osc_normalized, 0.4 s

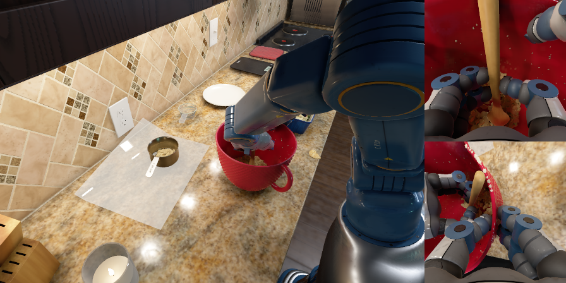R 166 430 1058, -31 41 -86, 92 -9 -38, 1, tips 0 -13 116, 15 11 120, -15 11 120. L 94 464 1012, 64 2 -77, 20 -97 14, 9, tips 0 16 107, 15 -16 109, -15 -15 109. Camera -435 306 1491, 65 37 -66, 50 -86 1

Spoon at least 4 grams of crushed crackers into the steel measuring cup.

[0.000, 0.000, 0.000, 0.000, 0.000, 0.000, 1.00, 0.000, 0.000, 0.000, 0.000, 0.000, 0.000, 0.000, 0.000, 0.000, 0.062, 0.041, 0.143, 0.094, -0.232, 0.097, 1.00, 0.000, 0.000, 0.000, 0.000, 0.000, 0.000, 0.000, 0.000, 0.000]
